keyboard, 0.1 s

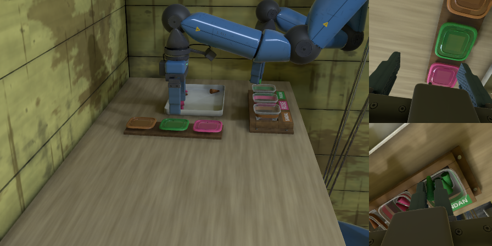R 236 437 1454, -10 99 5, 47 1 88, 16. L -21 413 1158, 0 100 0, 12 0 99, 94. Base. Camera 520, 0 38 93, 100 1 0

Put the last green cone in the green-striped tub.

R> d5 f10 s1 x2
